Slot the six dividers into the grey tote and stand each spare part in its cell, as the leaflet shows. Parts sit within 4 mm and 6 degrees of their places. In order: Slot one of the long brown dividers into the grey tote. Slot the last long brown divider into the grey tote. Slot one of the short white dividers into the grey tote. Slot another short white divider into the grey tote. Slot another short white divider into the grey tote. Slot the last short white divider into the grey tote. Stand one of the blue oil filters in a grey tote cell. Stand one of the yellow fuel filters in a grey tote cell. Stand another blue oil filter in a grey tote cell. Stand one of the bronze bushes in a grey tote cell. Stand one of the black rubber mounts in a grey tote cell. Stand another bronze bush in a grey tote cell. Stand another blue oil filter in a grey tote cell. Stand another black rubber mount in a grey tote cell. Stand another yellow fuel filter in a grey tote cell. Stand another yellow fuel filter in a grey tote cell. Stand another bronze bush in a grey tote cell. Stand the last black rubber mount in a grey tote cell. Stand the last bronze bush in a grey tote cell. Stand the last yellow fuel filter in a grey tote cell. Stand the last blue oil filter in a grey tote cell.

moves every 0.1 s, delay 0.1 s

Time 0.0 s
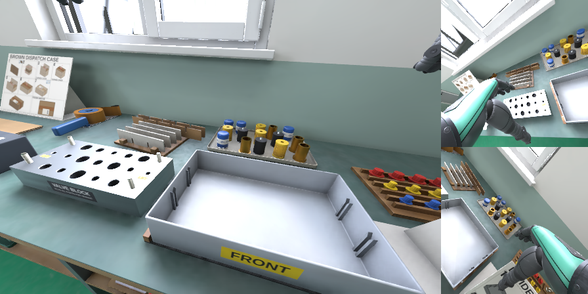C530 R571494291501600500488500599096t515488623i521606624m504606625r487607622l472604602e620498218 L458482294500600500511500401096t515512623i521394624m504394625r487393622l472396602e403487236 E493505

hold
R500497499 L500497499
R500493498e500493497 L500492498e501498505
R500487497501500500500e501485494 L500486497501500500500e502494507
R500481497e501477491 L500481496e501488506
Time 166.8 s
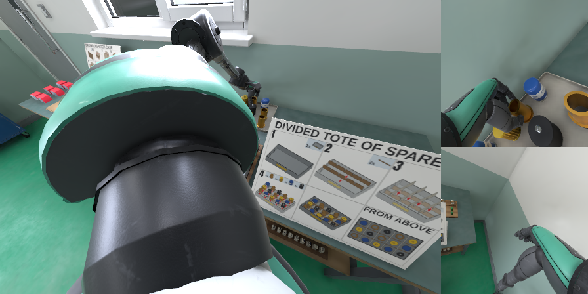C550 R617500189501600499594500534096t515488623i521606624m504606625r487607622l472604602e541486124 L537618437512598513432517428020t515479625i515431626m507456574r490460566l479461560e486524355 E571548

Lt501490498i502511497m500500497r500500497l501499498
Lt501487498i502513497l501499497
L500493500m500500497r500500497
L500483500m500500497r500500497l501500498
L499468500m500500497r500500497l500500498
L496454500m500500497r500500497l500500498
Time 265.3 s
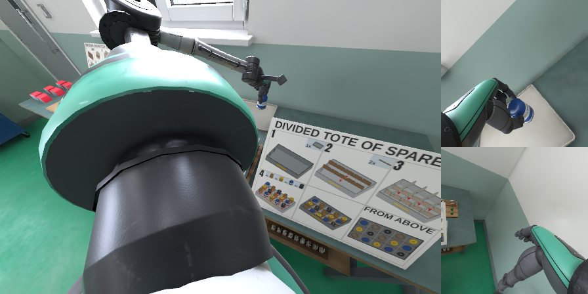C550 R617500189501600499594500534096t515488623i521606624m504606625r487607622l472604602e541486124 L542596402510598515444518419024t515480624i516427625m506455562r490457556l478458551e454513347 E571548

L490499479499520500500
L490499479499520500500
L490499479500520500500
L491499479500520500500
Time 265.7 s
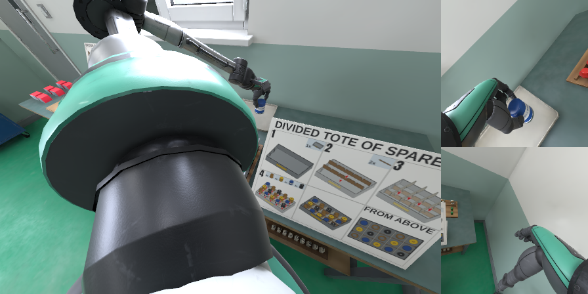C550 R617500189501600499594500534096t515488623i521606624m504606625r487607622l472604602e541486124 L538596393513598511424517438024t515480624i516427625m506455562r490457556l478458551e451505343 E571548

L490499480499520500500
L490500479499520501500
L491500479499520501500
L491499479499520500500
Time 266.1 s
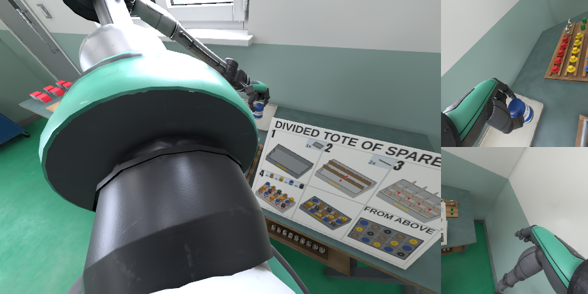C550 R617500189501600499594500534096t515488623i521606624m504606625r487607622l472604602e541486124 L535596385515599507409517462024t515480624i516427625m506455562r490457556l478458551e452497339 E571548

L490499480499520500500
L490499480499520500500
L490499480500520500500
L491499480500521500500
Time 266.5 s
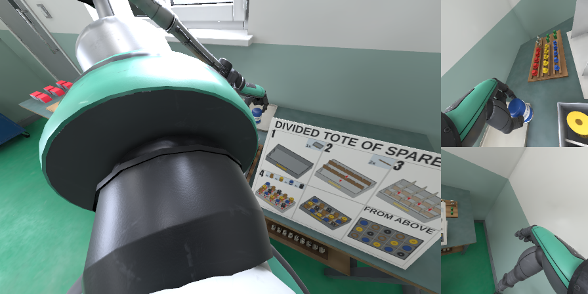C550 R617500189501600499594500534096t515488623i521606624m504606625r487607622l472604602e541486124 L531595376517599502402517489024t515480624i516427625m506455562r490457556l478458551e455492338 E571548

L491500480499521501500
L491499480499520501500
L491499479499520500500
L491499479499520500500
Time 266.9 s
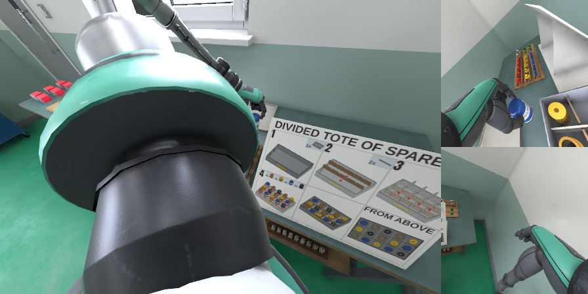C550 R617500189501600499594500534096t515488623i521606624m504606625r487607622l472604602e541486124 L527595368517599498403517517024t515480624i516427625m506455562r490457556l478458551e457489337 E571548

L490500479499520500500
L491499479500520500500
L491499479500520501500
L491499479499520501500
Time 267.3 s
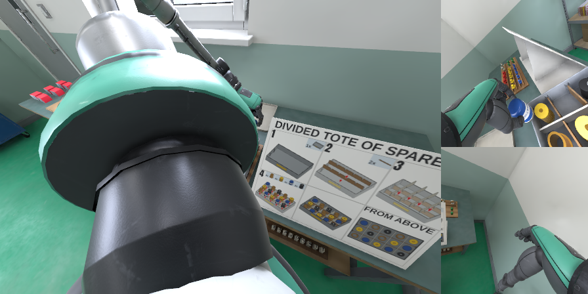C550 R617500189501600499594500534096t515488623i521606624m504606625r487607622l472604602e541486124 L523595359516599493412517544024t515480624i516427625m506455562r490457556l478458551e458488337 E571548

L490499479499520501500
L491499478499520500500
L490499477500520500500
L490499477500520500500
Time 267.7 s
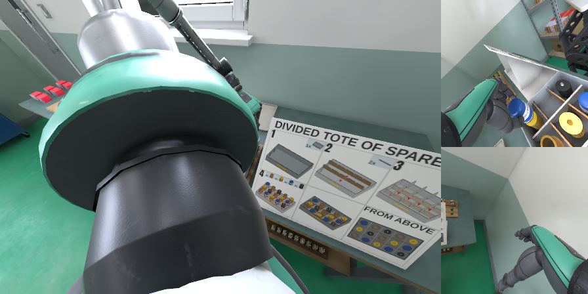C550 R617500189501600499594500534096t515488623i521606624m504606625r487607622l472604602e541486124 L519595350512599489427517567024t515480624i516427625m506455562r490457556l478458551e460487337 E571548

L490499477500520500500
L491501477499520501500
L491506479499520501500
L493512482499519500500
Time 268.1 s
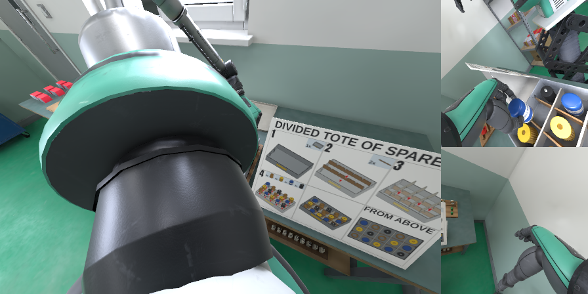C550 R617500189501600499594500534096t515488623i521606624m504606625r487607622l472604602e541486124 L515595340508599486449516584024t515480624i516427625m506455562r490457556l478458551e462486337 E571548

L496514489499515500500
L498513496500511500500
L499508499500506500500
hold
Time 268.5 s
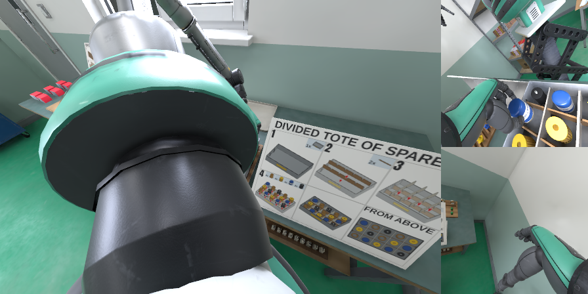C550 R617500189501600499594500534096t515488623i521606624m504606625r487607622l472604602e541486124 L513601336506599484466517593024t515480624i516427625m506455562r490457556l478458551e465490340 E571548

L500499500
hold
L500501500
L500509500
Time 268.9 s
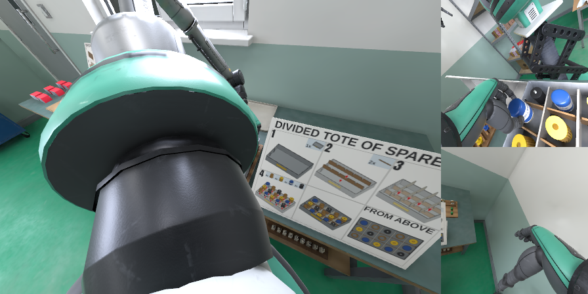C550 R617500189501600499594500534096t515488623i521606624m504606625r487607622l472604602e541486124 L513601336506599484467517593024t515480624i516427625m506455562r490457556l478458551e465491341 E571548

L499518501
L499525502
L499528501
L500524500
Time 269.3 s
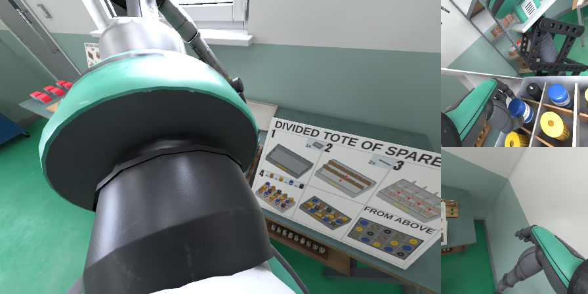C550 R617500189501600499594500534096t515488623i521606624m504606625r487607622l472604602e541486124 L513609337506598484467517593024t515480624i516427625m506455562r490457556l478458551e466496344 E571548

L500517500
L500510500
L500508499
L500504500
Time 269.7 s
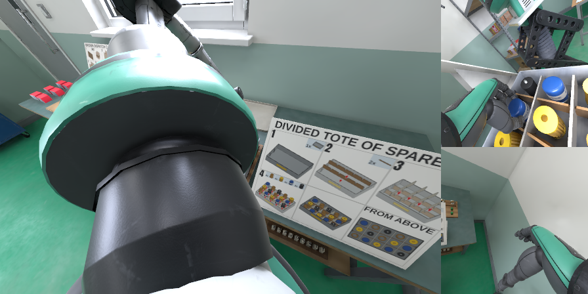C550 R617500189501600499594500534096t515488623i521606624m504606625r487607622l472604602e541486124 L513616336506599484467517593024t515480624i516427625m506455562r490457556l478458551e466502348 E571548

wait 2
L500500500t500494499i500506499
Lt500499500i500501500
Lt500501500i500499500
Lt500502500i500498500
Lt500502500i500498500
Lt500502500i500498500
Li500498500m500500501
Li500498500m500501505r500503503l500501501
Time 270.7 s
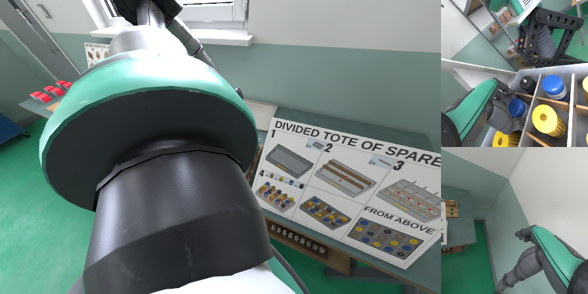C550 R617500189501600499594500534096t515488623i521606624m504606625r487607622l472604602e541486124 L513617337506599484467517593029t515483624i515424625m506455562r490457556l478458551e466503348 E571548

L499494500m500501506r500502506l501502505
L499484500m500500506r500501505l500502504
L500471500m500500506r500500503
L500458499m500500505r500500502l501502503
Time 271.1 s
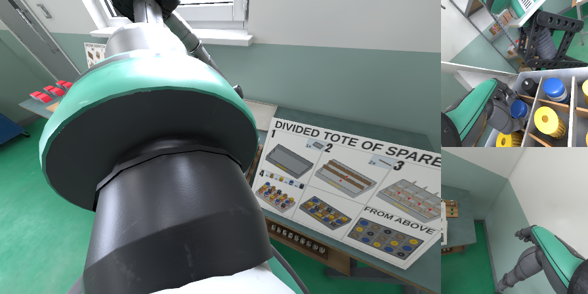C550 R617500189501600499594500534096t515488623i521606624m504606625r487607622l472604602e541486123 L513613337506599484467517593030t515484624i515423625m506456569r490459561l478460555e466501347 E571548

L496451501m500501504r500500502
L490449504r500500502
L483452508r500500502l500500501
L475457512r500500502e482478473
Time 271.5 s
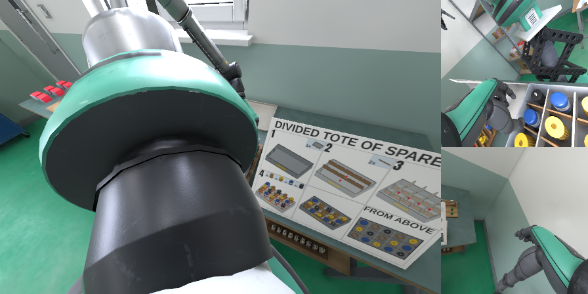C550 R617500189501600499594500534096t515488623i521606624m504606625r487607622l472604602e541486124 L510593338506599485467517593029t515484624i515423625m506457574r490460563l479462558e464487338 E571548

L474465513r500500502l500499501e475490479
L479475511r500500502e474499486
L486485507l500499501e482502492
L494494503e492502497
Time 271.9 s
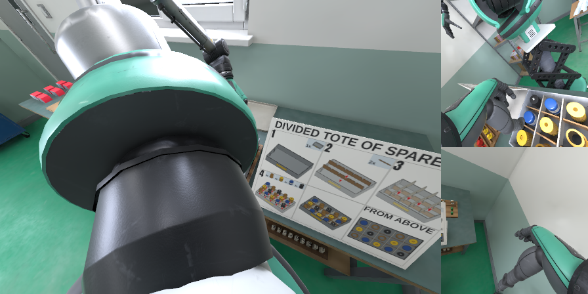C550 R617500189501600499594500534096t515488623i521606624m504606625r487607622l472604602e541486124 L502580342506599484467517593029t515484624i515423625m506457574r490460566l479461559e455481328 E571548

hold
hold
hold
hold
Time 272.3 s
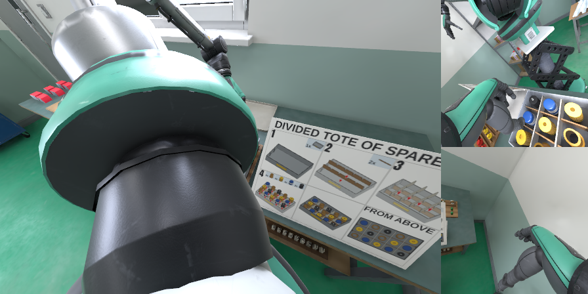C550 R617500189501600499594500534096t515488623i521606624m504606625r487607622l472604602e541486124 L501579342506599484467517593029t515484624i515423625m506457574r490460566l479461559e453481328 E571548

hold
L499500500
hold
hold
hold
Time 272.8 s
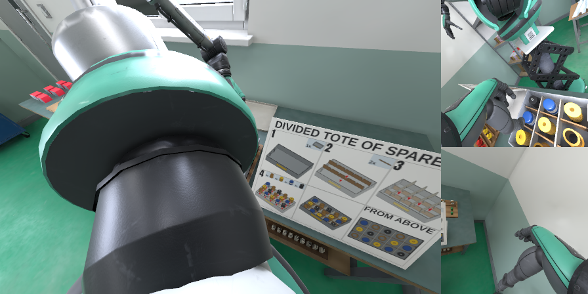C550 R617500189501600499594500534096t515488623i521606624m504606625r487607622l472604602e541486124 L500579342506599484467517593029t515484624i515423625m506457574r490460566l479461559e453481328 E571548

hold
hold
hold
hold
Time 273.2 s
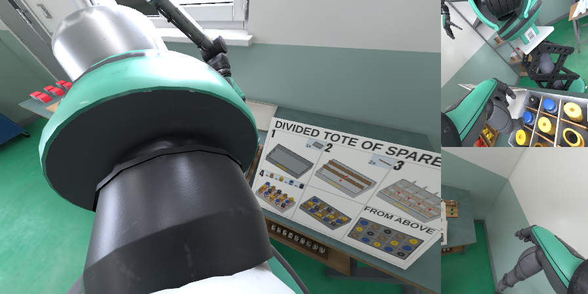C550 R617500189501600499594500534096t515488623i521606624m504606625r487607622l472604602e541486124 L500579342506599484467517593029t515484624i515423625m506457574r490460566l479461559e453481328 E571548

done
